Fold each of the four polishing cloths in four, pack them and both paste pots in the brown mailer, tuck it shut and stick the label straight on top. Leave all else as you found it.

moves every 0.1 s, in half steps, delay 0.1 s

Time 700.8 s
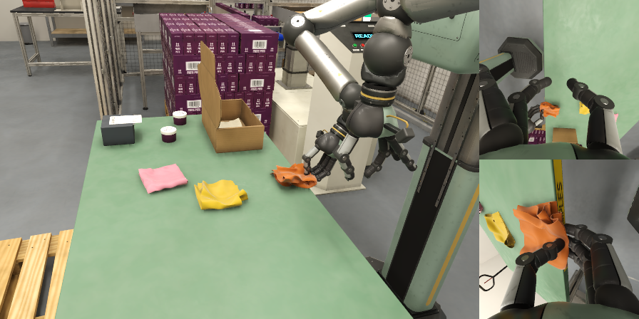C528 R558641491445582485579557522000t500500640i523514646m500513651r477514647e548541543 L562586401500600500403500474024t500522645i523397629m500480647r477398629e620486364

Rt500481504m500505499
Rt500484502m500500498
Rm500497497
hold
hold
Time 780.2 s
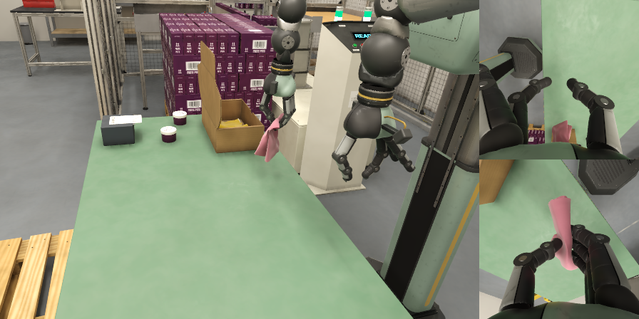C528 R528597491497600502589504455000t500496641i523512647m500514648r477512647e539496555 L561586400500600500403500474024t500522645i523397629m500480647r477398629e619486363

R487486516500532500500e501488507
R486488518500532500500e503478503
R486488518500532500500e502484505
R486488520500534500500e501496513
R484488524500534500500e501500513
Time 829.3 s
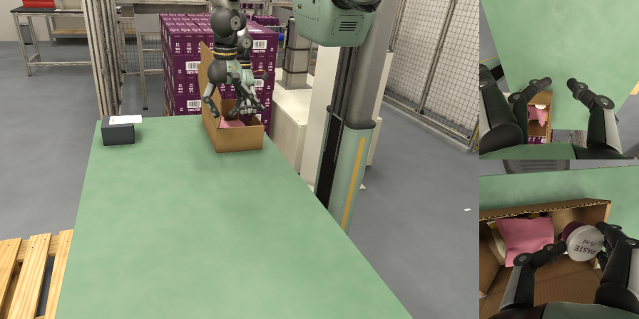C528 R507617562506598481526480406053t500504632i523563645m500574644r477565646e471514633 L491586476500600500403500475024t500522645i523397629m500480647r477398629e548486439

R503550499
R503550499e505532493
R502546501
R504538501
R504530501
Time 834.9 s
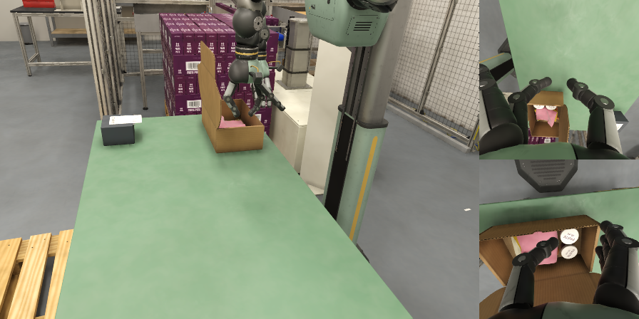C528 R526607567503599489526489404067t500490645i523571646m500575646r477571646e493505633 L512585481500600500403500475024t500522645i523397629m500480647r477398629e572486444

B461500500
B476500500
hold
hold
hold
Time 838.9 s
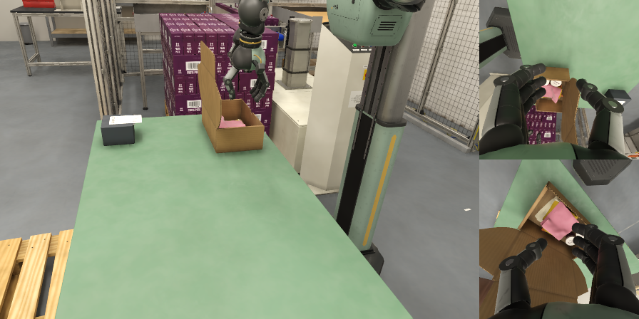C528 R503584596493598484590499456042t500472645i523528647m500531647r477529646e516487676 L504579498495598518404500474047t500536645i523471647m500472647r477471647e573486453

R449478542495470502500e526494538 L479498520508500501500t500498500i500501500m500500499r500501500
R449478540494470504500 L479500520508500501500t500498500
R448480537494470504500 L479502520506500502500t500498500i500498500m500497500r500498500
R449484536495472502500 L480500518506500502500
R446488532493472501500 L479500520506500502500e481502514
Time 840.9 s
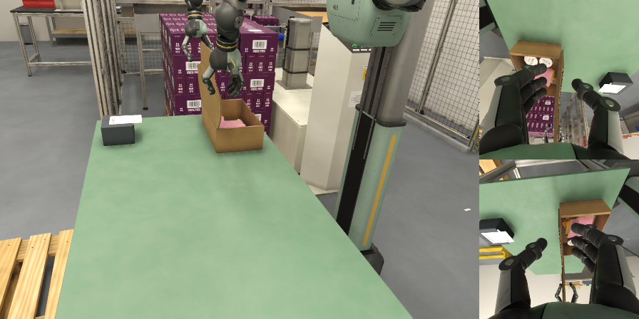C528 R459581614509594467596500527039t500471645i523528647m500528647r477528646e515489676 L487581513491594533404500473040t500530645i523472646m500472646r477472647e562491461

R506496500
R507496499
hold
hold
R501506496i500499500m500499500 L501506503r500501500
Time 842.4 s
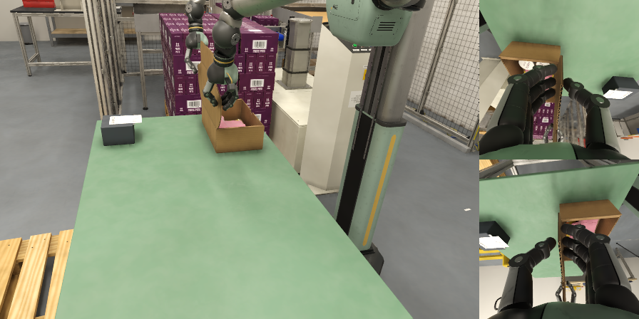C528 R461592610509594467596500527008t500487645i523512647m500512647r477512646e513494673 L486593516491594533404501473009t500515645i523488647m500488646r477488647e558497463

Rt500507497i500496498m500495498r500496499 Lt500498500i500501500r500501500
Rt500511495i500493497m500493497r500494498 Lt500493498i500504499m500504499r500504499
Rt500509496i500495498m500495498 Lt500487494i500508497m500507497r500508497
Rt500496502i500503501m500502501r500502501 L503498499t500500501i500499500m500500501r500499500
Rt500495503i500504502m500503501r500502502 Li500497501m500497501
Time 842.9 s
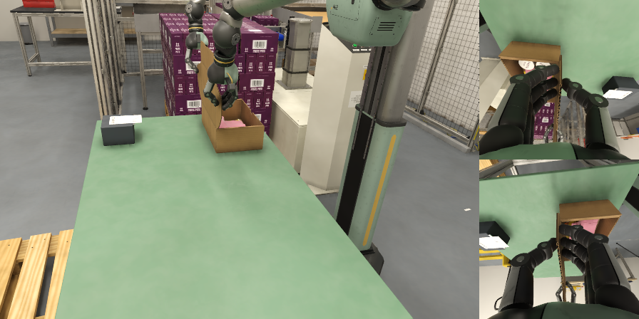C528 R460592610509594467596500527000t500492642i523508645m500509646r477509645e513494673 L486593517491594533404500473000t500510643i523492646m500492645r477492646e558497463

Rt500494503m500503501 Lt500504502r500496501
Rt500497502 Lt500503502r500498501
Rt500499500i500499500m500501500 Lt500501500
Ri500499500m500499500
Rm500499500 L503498499
Rt500501500r500500499
hold
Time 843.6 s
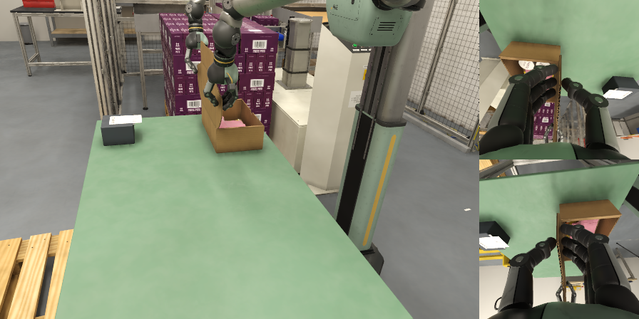C528 R460592610509594467596500527006t500487645i523511647m500511647r477511647e513494673 L486592516491594533404500473006t500513645i523489647m500489646r477488647e558497463

L503498499
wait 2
R504498500500508500500 L506498500500492500500
R508498501500516500500 L507498503500484500500
R513498501500524500500 L513498505499478502500
R517496500499528502500 L515498506499472502500
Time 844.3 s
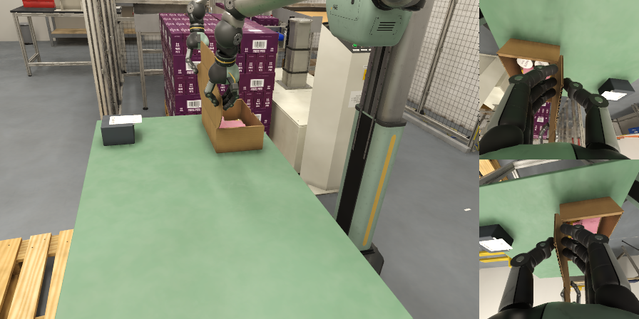C528 R461592610506594466599500516005t500488645i523511647m500511647r477511646e514495676 L487592517488594532407500463006t500513645i523489647m500489646r477488647e560498461

R519496501499532502500 L517498507500468500500
R517496500498534499500 L519500507500468500500
R517498500498532499500r500499500 L516498509500468500500t500499500
R518498499500532500500r500498500 L515498510500466500500
R519498497500532500500t500501499 L515498510500468500500t500498500e503500497
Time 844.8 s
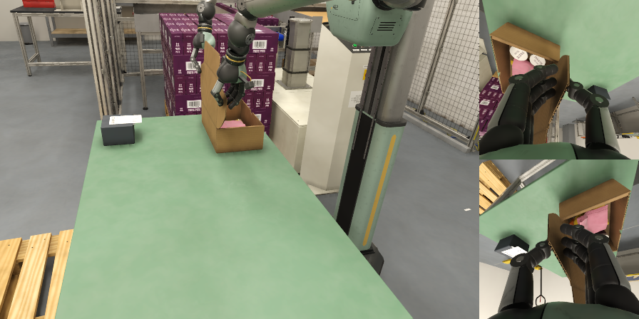C528 R465592610495594466599500485007t500486646i523511647m500511647r477513647e519498685 L490592519479594526423500436007t500514645i523489647m500489646r477488647e563500457

R519498495500532500500r500497500e506504511 L515500510500470500500r500501499
R517498494500532500500r500496499e504498506 L514498512500468500500
R516496493500532500500t500503499 L512498513500468500500r500502499
R518498492500532500500t500505498r500495499 L512500513499470502500t500496499r500503499
R518498492500530500500t500506498r500495498 L511498515499470502500t500495499
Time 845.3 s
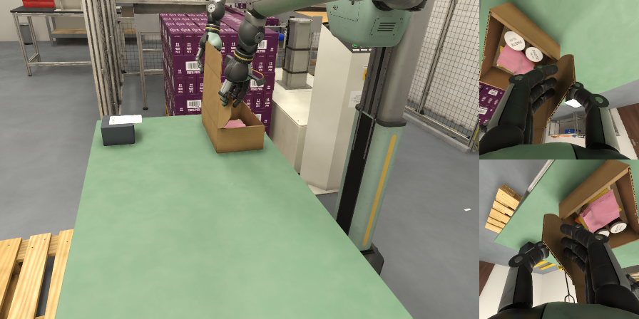C528 R469592609486594469591500459009t500484646i523511647m500511647r477513648e521498688 L493592521472594520442500418009t500515646i523489647m500489646r477487647e564500457

R517496490498528499500r500495498 L511498515500472500500t500494498
R513496490498524499500t500507497r500495498 L507498514500476500500r500503499
R509498493500514500500t500508497r500495498 L504498510500486500500t500493498
Rt500509497 Lr500503499
Rr500495498 Lt500493497r500503500
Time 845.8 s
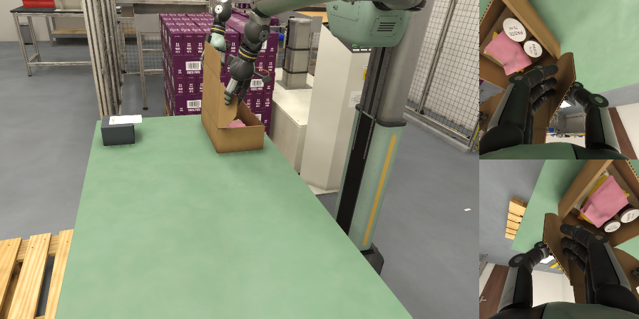C528 R472593608480594472581500442008t500485645i523511647m500511647r477512647e521499688 L494592524469594513460500408008t500514646i523489647m500489646r477489646e562501459

Rt500509497 Lt500493497
Lt500493497
hold
Lr500503499
Rr500494498
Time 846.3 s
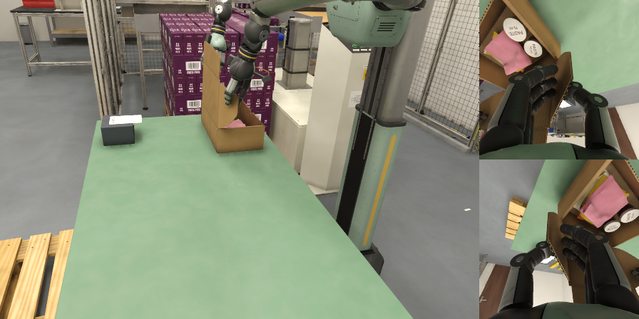C528 R472593608480594472581500442006t500487645i523511647m500511647r477512647e521499688 L494592524469594513460500408006t500513645i523489647m500489646r477489647e562501459

R503496499t500504499i500498500m500498500r500497499 L502498501500500500500t500496498i500502500m500501500
R503496499500504500500t500501500i500494500m500495500r500499500 L504498501500496500500t500498499i500505500m500505500r500502499
R505496498500510500500 L506498502500492500500t500499500r500501500
R510498496500516500500t500501500i500495500m500495500 L506498507500486500500i500505500m500505500
R514498493500520500500t500505498i500500499m500500499r500496499 L506498511500480500500t500497499i500501500m500500499
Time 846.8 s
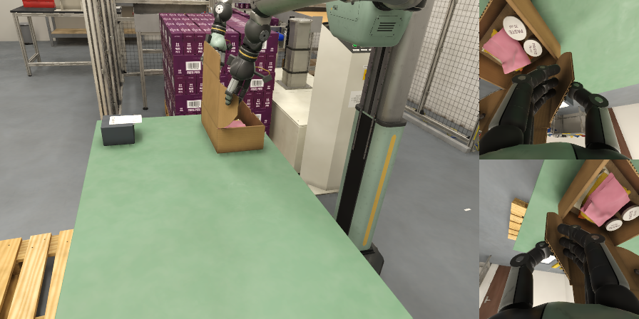C528 R472592608479594473579500438003t500486646i523506647m500507647r477513647e521499688 L495592524468594512464500407004t500515646i523493647m500493647r477489647e561501459

R515498489500524500500t500509496i500499498m500499498r500495498 L507498514500476500500t500493497i500501499m500500499r500503499
R516498487500526500500t500512495i500498498m500499498r500494498 L509498516500474500500t500490496i500502498m500501499r500505498
R515498484500528500500 L506498517499472502500t500489495m500502499
R515498484499530502500 L505498519499472502500t500490496i500502499m500503499r500505498
R515498484500530500500m500497499e483496474 L503498519500470500500
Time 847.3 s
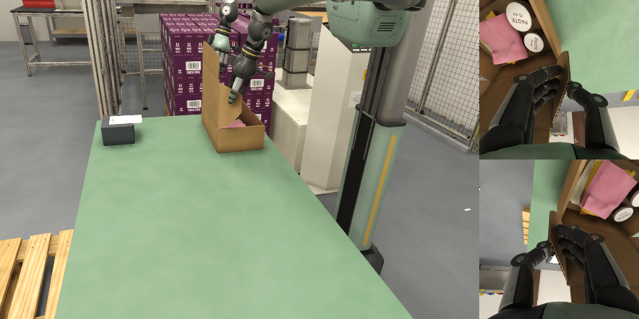C528 R475592605472594480559500420000t500489645i523504645m500506645r477511647e519499685 L496593528466594503490500401000t500511644i523496645m500494645r477491646e556501465

R515496484498532499500e482490469 L503496519500468500500
R513498484500532500500m500496499e481492467 L501496518500468500500
R511498483500532500500 L501498518500468500500e472496538
R509496482500532500500 L499496519499468502500r500502499e469484546
R509498482500532500500 L500498517499468502500i500502499e468476552
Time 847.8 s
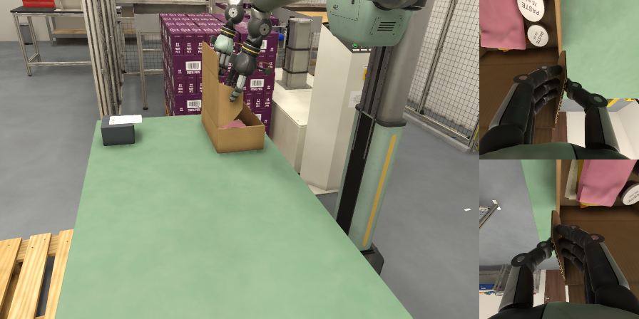C528 R477592601468594489533500406000t500489645i523504645m500506646r477509647e514498676 L496593532467594493520500402000t500511644i523496645m500494645r477492646e548500475

R509498482500532500500 L498498516500468500500e473468552
R507498481500534500500 L497496518500468500500m500503499e474470554
R506498481500534500500 L495496517499468502500t500493497r500501500e475474557
R506498481500532500500 L493496517500468500500e478476556
R506498481500530500500e484490448 L494496515500468500500m500502499r500502499e482472555
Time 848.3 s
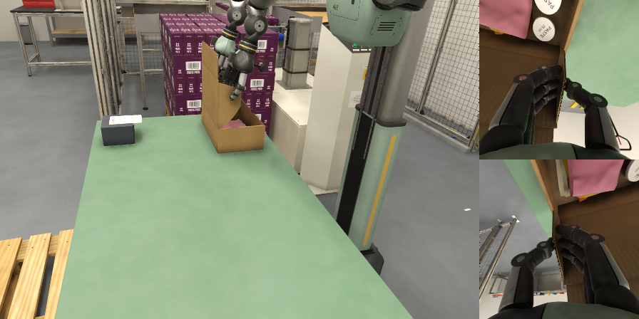C528 R478592597466594498506500400000t500489645i523504645m500506646r477508646e510497667 L495593536470594484546500411000t500511644i523496645m500494645r477493646e543493485

R505498483500528500500i500497499r500499500e488480450 L493498512499472502500e484478550
R503498486500522500500e490486460 L494496510499478502500i500503499e490488537
R503500488500516500500 L497496507500484500500
Rt500507497r500498498 Lr500501500
hold
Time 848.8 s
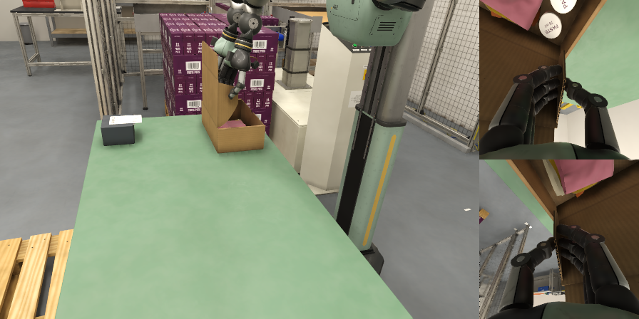C528 R478592594466594505485500401000t500489645i523505646m500506646r477508646e507494656 L493593539474594478563500423000t500511645i523495645m500494645r477493645e539489496

hold
R504498501500496500500t500504498i500498499m500498499r500499500 L503496499500504500500t500496499i500502500m500501500r500501500
R505498504500492500500t500501500i500500501m500501500r500500501 L505498498500508500500t500499500i500501500m500501500r500500499
R504498506500488500500t500499500i500501500r500501501 L506498496500512500500t500501500i500499500m500499500r500499500
R504498506500486500500m500501500 L507498494500514500500
R502498505500484500500t500499499i500502499m500501500r500502500 L505498493500516500500t500501499i500498500m500498500r500498500
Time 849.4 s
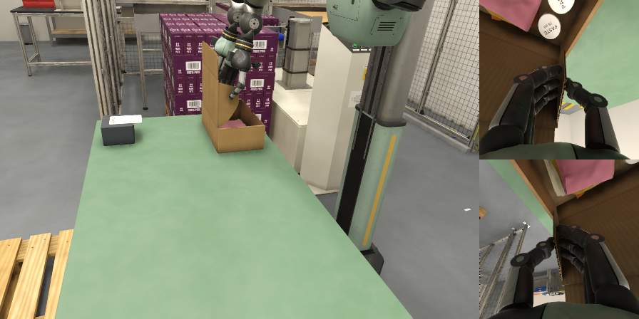C528 R478592595466594503490500400001t500488645i523505646m500506646r477508646e508494658 L494593538473594480559500419001t500513645i523495646m500494646r477493645e540488495

R501500507502484501500i500502500m500502500 L505498493500516500500i500498500m500498500r500498500
R501498507501484503500t500496499i500506500m500506500r500506500 L507498494502516501500t500504499i500494500m500494500r500494500
R501498507499486502500t500491500i500511501m500510501r500509501 L507498494502516501500t500508500i500488501m500489501r500490501
R503498508500486500500t500487500i500514501m500513501r500512501 L507498492500514500500t500513499i500485501m500486501r500487501
R503498508500486500500t500486500i500513501m500512501r500511501 L505498493500514500500t500513499i500487501m500488501r500489501
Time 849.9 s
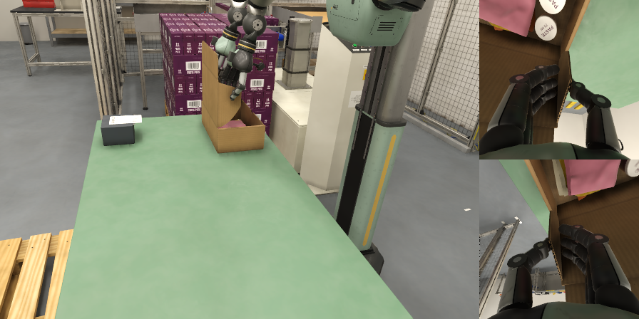C528 R478592597466594498506500400015t500480645i523513646m500513646r477514646e510495665 L495593536470594485545500411016t500520645i523487646m500486646r477485646e542488489

R502498505500486500500t500489499 L505498493500514500500t500511498
R500498504500488500500t500492499r500504500 L504498495500512500500t500507499
R501498503500494500500t500496499 L503498497500506500500
Rt500499500 L503498497500502500500t500501500
Rt500501500 Lt500498501
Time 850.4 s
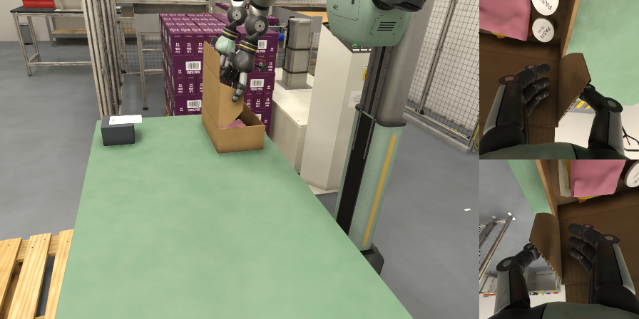C528 R478592598466594494516500401038t500467644i523523647m500523647r477523647e511495669 L495592535468594487537500407038t500533644i523477647m500477647r477477647e544487486

Rt500503500 Lt500496501
Rt500504500 Lt500495501
Rt500505500 Lt500495500
Rt500506500 Lt500495500
Lt500495500
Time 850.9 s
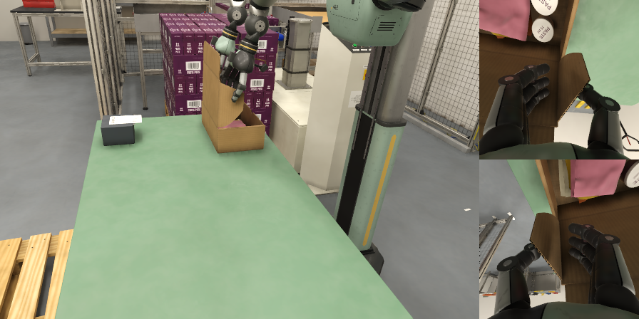C528 R478592598466594494516500401036t500470644i523524647m500523647r477524647e511495669 L495592535469594487537500407035t500530645i523476647m500476647r477477647e544487486

Rt500505500 Lt500495500
hold
hold
Rt500503501
hold
